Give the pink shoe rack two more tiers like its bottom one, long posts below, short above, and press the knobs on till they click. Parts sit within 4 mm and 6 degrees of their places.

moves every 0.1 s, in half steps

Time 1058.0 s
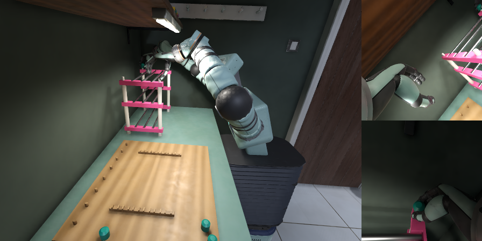C525 R435544565468584456413491548019t512524605i519554607m503556607e534548570 L476533426459590510588543479040t513489605i517436605m504435606e538536353

R504498500t499509498
hold
hold
hold
hold
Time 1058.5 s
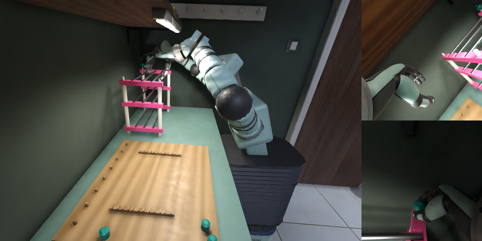C525 R435544565467584456413491548018t512525605i519555607m502557607e534548570 L476533426458590510588543479040t513489605i517436605m504435606e538536353

R502484498
R504470498
R504468498
R504474498
R502486496
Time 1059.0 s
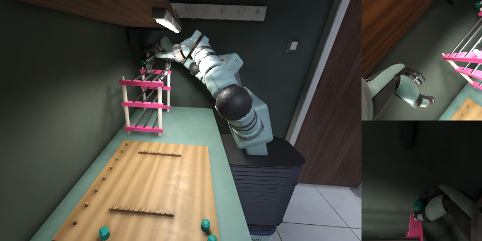C525 R435538565468584456413492548018t511526605i519555607m502557607e532545566 L476533426458590510588543479040t513489605i517436605m504435606e538536353

hold
hold
hold
hold
R504486498
R504478500
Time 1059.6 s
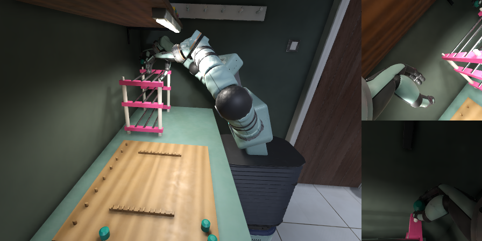C525 R435537565467584456413491548017t511526605i519555607m502557607e531544565 L476533426459590510588543479040t513489605i517436605m504435606e538536353

R502474498
R504472498
R504482496
hold
hold
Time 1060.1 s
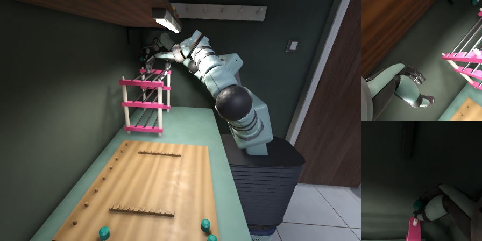C525 R435533565468584456413492548017t511526605i519555607m502557607e529541559 L476533426459590510588543479040t513489605i517436605m504435606e538536353

hold
hold
hold
R506498498
hold
R506498498
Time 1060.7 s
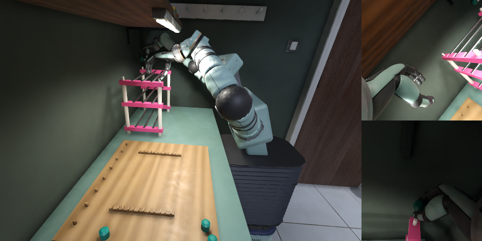C525 R435533565468584456413491548017t511526605i519555607m502557607e529541560 L476533426459590510588543479040t513489605i517436605m504435606e538536353

hold
hold
B499500500
B491500500
B476501499
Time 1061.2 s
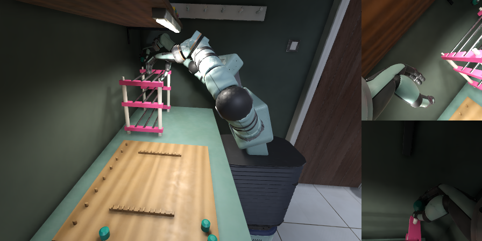C525 R436534565468584456413492548017t511526605i519556607m502557607e531541560 L477534426459591510588542479040t513489605i517436605m504435606e539536353

B461502499
B452502499
B450501499
B454501499
B465501500
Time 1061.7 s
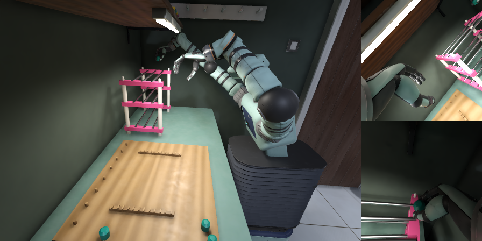C525 R465532563467584456413491548017t511526605i519556607m502557607e556541558 L506532424458590510587543478040t513489605i517436605m504435606e563536351

B480501500
hold
hold
hold
hold
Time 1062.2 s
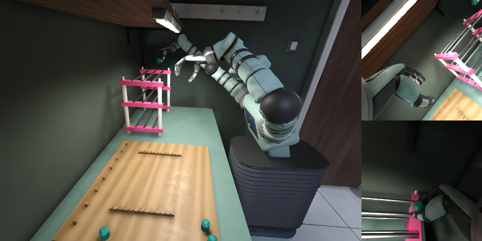C525 R465534563468584456413492548017t511526605i519556607m502557607e560541557 L505534424459591510588542478040t513489605i517436605m504435606e568536351

hold
hold
hold
hold
hold
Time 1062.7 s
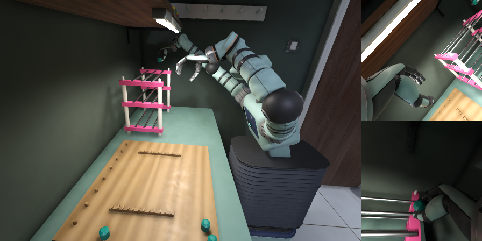C525 R466533563467584456413492548017t511526605i519556607m502557607e561541557 L506533423459590510588543478040t513489605i517436605m504435606e568536350

hold
R515506481500498500500
R523520462500494500500
R530530448500492500500
R535534434500488500500
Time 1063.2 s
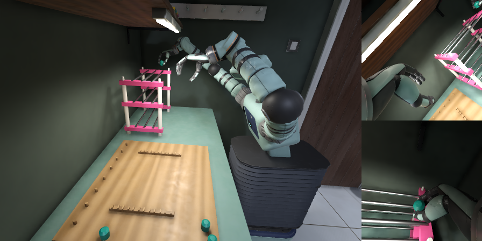C525 R471538554469584455411491545017t511526605i519556607m502557607e566545566 L507533424459590510588543478040t513489605i517436605m504435606e568536350

R540536421500484500500
R544536415498484500500
R545538413498482500500
R545538413498478500500
R542540415500476498500
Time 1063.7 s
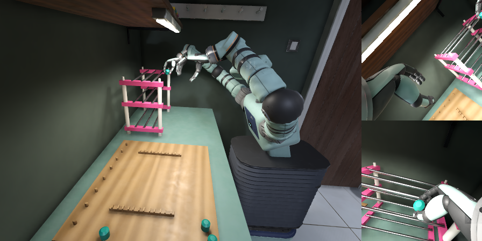C525 R483549531476584450405490529017t511526605i519556607m502556607e574550575 L507533423459590510588543478040t513489605i517436605m504435606e568536350

R542540415500476498500e508504507
R542540415498476500500
R544540415498476500500
R542542417500474498500
R540544417500474500500
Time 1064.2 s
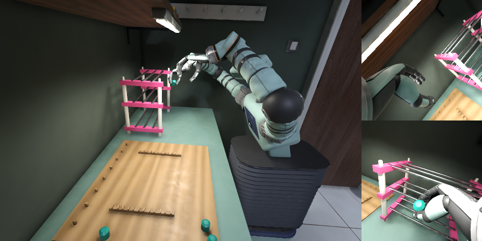C525 R495562507488584447401490507017t511526605i519556607m502556607e575552577 L507533423459590510588543478040t513489605i517436605m504435606e568536350

R540546417498474500500
R540544417498474500500
R540544417500474500500
R542546419500472500500
R540546419500472500500
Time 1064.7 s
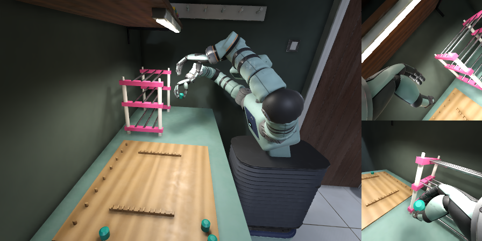C525 R505574487500584445402490484017t511526605i519556607m502556607e570556575 L507533423459590510588543478040t513489605i517436605m504435606e568536350

R540546419500474500500
R540546419498476500500e460514473
R540548421498476500500
R540548421500476500500
R540548421500476500500
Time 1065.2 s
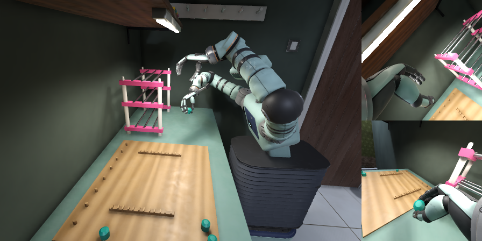C525 R517589462514584447409490460017t511526605i519556607m502556607e558560566 L507533423459590510588543478040t513489605i517436605m504435606e568536351

R540550423498478500500
R540550423500478500500
R540550423500480500500
R538552423500482500500
R538552423498482502500
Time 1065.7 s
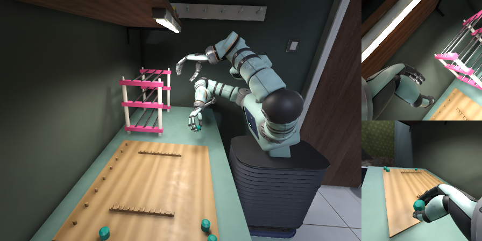C525 R528605440525584451419490442017t511526605i519556607m503556607e545568551 L507533423459590510588543478040t513489605i517436605m504435606e568536351

R538552427498484502500
R535546438500488500500
R528540452500492500500
R518530467498494500500
R511520481
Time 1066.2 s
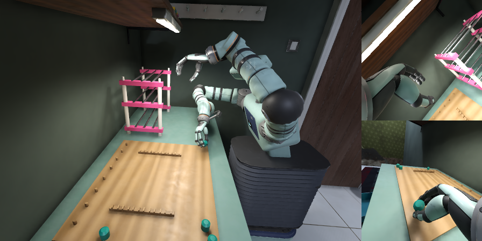C525 R535616426529583453425490435017t511526605i519556607m503556607e538579537 L507533423459590510588543478040t513489605i517436605m504435606e568536351

R507510492
R504502498
hold
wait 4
R502496504
R502496506
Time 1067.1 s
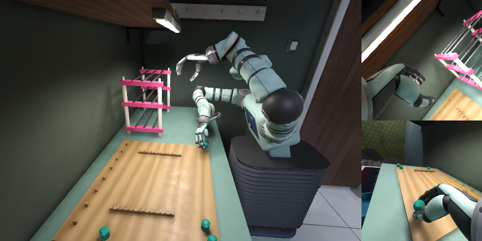C525 R536617426529583453425490435017t511526605i519556607m503556607e538581536 L507533423459590510588543478040t513489605i517436605m504435606e568536350

R502496504
hold
hold
R502516500
R502532500e500522498
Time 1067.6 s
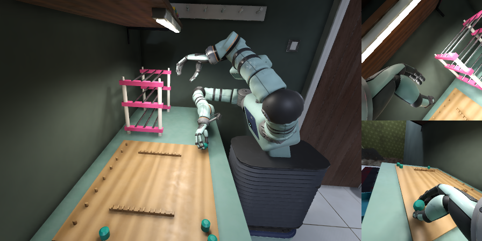C525 R535620426529583453425490435017t511526605i519556607m503556607e538582536 L507533423459590510588543478040t513489605i517436605m504435606e568536350

R502528502
R502518502
hold
Rt500501500m500498500
Rt501501499
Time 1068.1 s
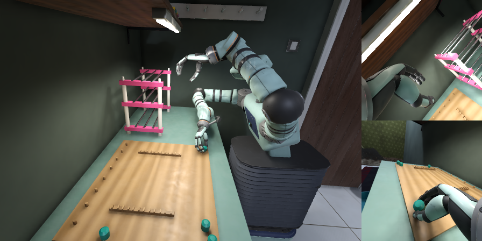C525 R535623426529583453425489435018t511525605i519556607m503556606e538585536 L507533423459590510588543478040t513489605i517436605m504435606e568536350

Rt501500499
Rt500497499i500504500m500503500
Rt498491500i500504500
Rt499491500m500503499
Rt498491500i500505500m500503499
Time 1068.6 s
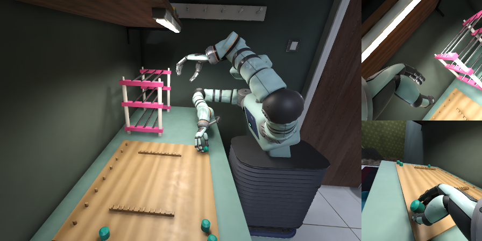C525 R535624426529583453425489435026t511520604i519559607m503557605e538585536 L507533423459590510588543478040t513489605i517436605m504435606e568536350

Rt498491500m500504500
Rt498491500m499506501
R504500502t498491500m499506502
Rt498491499m499506501
Rt498491499m500506501
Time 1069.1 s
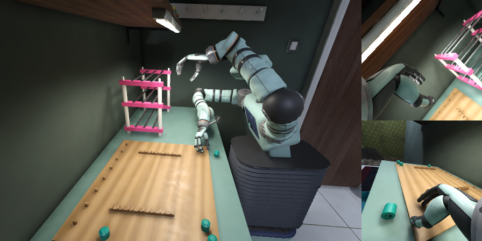C525 R535623426529583453425490435036t511514604i519562607m503562606e538585536 L507533423459590510588543478040t513489605i517436605m504435606e568536350

Rt498492499m500506501
Rt498493500m500505501
Rt498496501
Rt498499501m500502501
Rt499501502m499499501
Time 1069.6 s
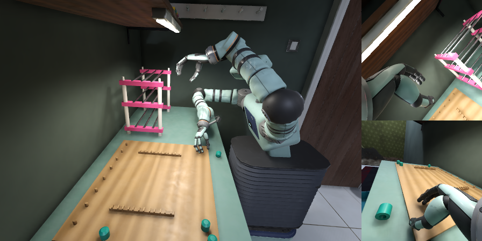C525 R535623426529583453425490435042t511510604i519562607m503568607e538585536 L507533423459590510588543478040t513489605i517436605m504435606e568536350

R502492500
R502480500
R504460500t500499500m501498499
R504448500t500500499i500502499m501500499
R504452500i499503499
